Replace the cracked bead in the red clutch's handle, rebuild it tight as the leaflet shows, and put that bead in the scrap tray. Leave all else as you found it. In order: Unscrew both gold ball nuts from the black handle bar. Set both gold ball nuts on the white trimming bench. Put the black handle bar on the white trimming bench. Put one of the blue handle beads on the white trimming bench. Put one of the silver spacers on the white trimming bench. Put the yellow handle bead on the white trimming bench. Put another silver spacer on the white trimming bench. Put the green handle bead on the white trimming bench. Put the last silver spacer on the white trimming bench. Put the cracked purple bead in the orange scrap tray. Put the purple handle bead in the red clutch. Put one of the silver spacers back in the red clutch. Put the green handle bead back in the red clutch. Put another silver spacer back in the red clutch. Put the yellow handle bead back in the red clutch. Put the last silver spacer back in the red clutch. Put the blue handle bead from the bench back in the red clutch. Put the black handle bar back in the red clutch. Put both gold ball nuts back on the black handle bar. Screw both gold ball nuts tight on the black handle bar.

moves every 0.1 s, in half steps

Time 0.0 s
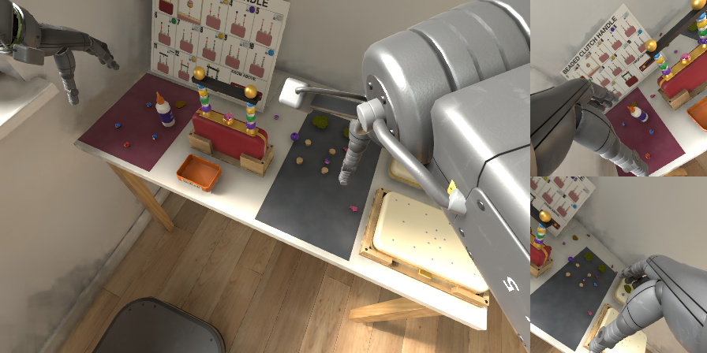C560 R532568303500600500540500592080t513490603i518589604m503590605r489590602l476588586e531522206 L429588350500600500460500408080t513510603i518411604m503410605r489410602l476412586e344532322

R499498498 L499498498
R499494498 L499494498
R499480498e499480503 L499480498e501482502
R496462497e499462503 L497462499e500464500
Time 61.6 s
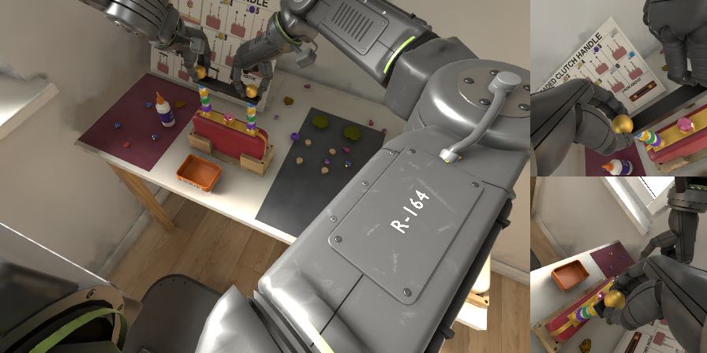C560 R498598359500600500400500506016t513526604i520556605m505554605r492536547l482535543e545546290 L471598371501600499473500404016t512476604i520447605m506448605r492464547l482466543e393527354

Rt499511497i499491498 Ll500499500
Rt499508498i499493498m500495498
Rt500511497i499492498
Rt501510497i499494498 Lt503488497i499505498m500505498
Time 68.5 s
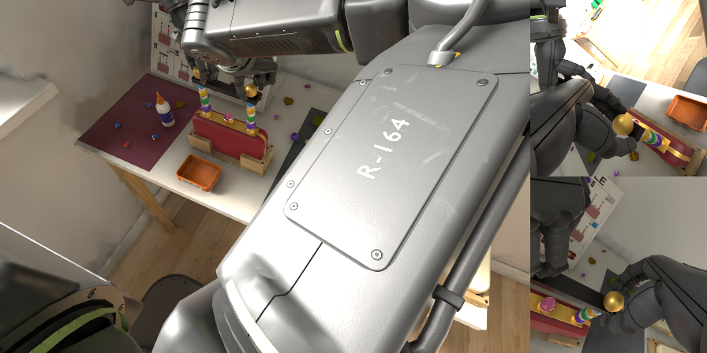C560 R498598358500600500560500580033t512516604i520562605m505562605r492534555l482533550e537523293 L471598371500600499434501575032t512483604i520438606m505438605r492466555l482467550e393546356

hold
Rt500503500i500497500m500496500 Lt500497500i500505499m500503500
R501500497500498500500t500504500i500496500m500495500 L499500498500498500500t500495500i500507499m500504500
Rt500504500i500496500m500495500 Lm500504500
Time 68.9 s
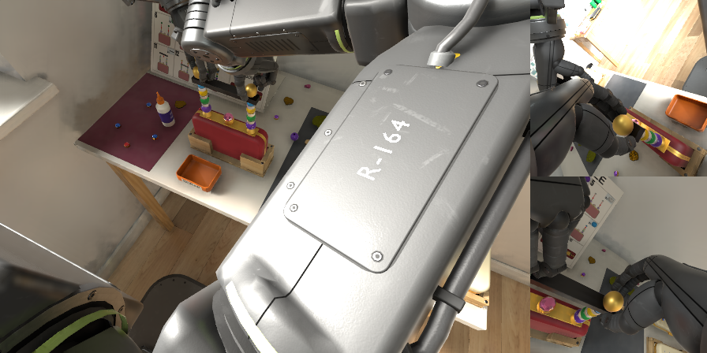C560 R498598358500600499560500580028t512518604i520560605m505559605r492534555l482532550e537523293 L471598371500600500434500575027t512481604i520442605m505441605r492466555l482467550e393546356

Rt500504500i500496500m500495500 L500498496500496500500t500496500i500504500m500504500
R500498496500498500500t500504500i500496500 Lt500497500m500504500
R499496498500496500500i500496500 L499496498t500499500
R499494498t500501500i500499500 L499494498500498500500t501494498i499502499m500501499
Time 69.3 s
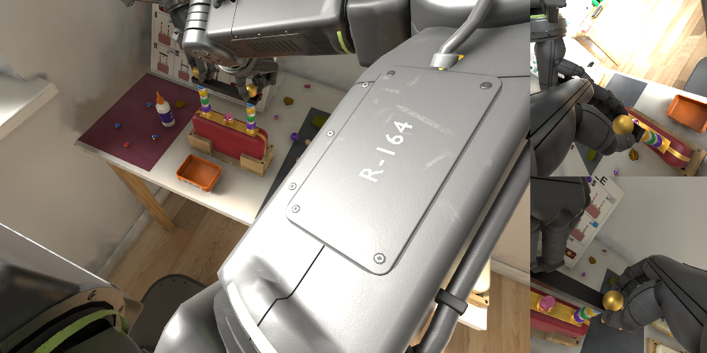C560 R498598358500600499559500581020t512522604i520556605m505554605r492534555l482532550e537523293 L471598371500600500433500574020t512478604i520445605m505445605r492466555l482467550e392546356

R499492498t501506498i500497499m500497498r500500499l500501499 L499492498502496499500t501488496i499505498m500503498r500500497l500500498
R500492496500486500500t501512496i499494498m500494497r500500497l500500498 L501492497502486499500t501489497l501500498
R500494496500444500500t501515496i499493498m500493497e532496471 L500492496503446501500i499507499m500504499l501500498e460482497
R500494496500402500500t501511497i499494498m500495498l501500498 L500494496501402502500t501489497i499508498r500500498l501500498e433464491
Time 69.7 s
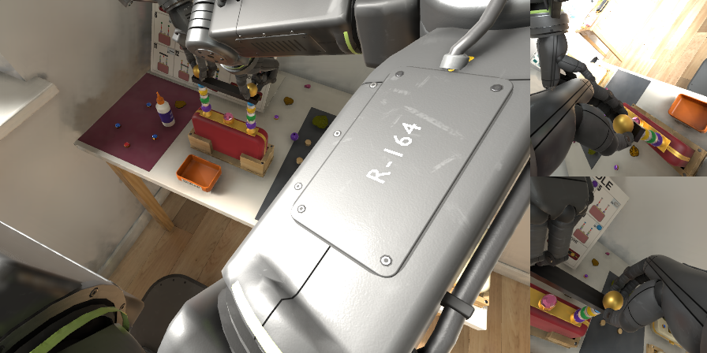C560 R498598358500600499550501587018t513524604i520556605m505553605r492534553l482533548e539523291 L471598372499600501425499567018t512476604i520445605m505446604r492466553l483467548e390545356

R502496495500374500500t501512497i499493498m500494498r500500498l501500498 L499494494500374500500t502487497m500505499r500500498
R502496495501368502500t501514495i499492497m500493497r500500498e550504450 L499494494501368497500t503485496i499508497m500505498r500500498l500500498
R503496496501376502500t500514496r500500498l500500498 L501494493500376496500t503483495i498509497m500507497r500500498l500500498
R502494499504388503500i499491498r500500498l500500498 L502494495500388496500i498510497m500507498r500500498
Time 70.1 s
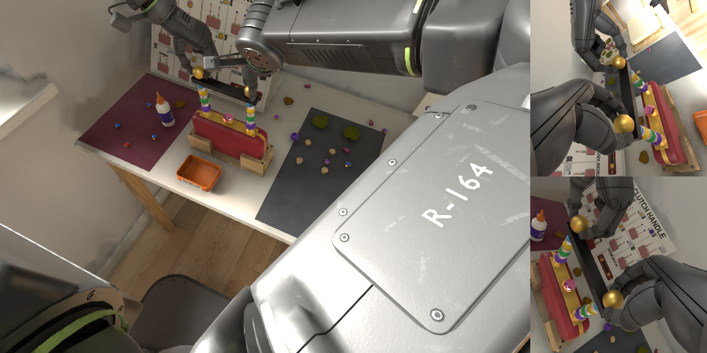C560 R498598358501600498478503597017t514525604i520556605m505553605r492534551l483533546e547523282 L470598371498600501400498498017t512476604i520446605m505447604r492466550l482467546e379533354

R503494501504394503500r500500498e532566487 L501494493498396497500r500500498l500499498e508460493
R502494499502390503500 L502494495499392498500e515498503
R501496497499382503500 L503496496502382499500
R499496498499372503500t500516495i498489497m500493498r499501499l500501499 L502496499502370499500r500499499l500499499e563502511
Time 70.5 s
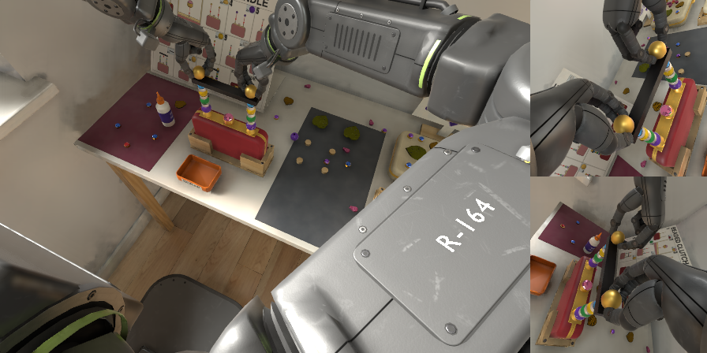C560 R499597358502600499429502571016t513525604i520556605m505552604r492533549l483533545e551535282 L470597370499600499416498446016t511476604i520446605m506447605r492466549l482466544e381529353

R498496497500364504500 L502496499502362499500e593484508
R498496497501390506500 L500496500502390499500e588476502
R497496495500434504500t500513496r500501499l500501499 L500496500503434501500
Rt501512496i499490497m500494498 Lt504483495i499508498m499505498r499499499
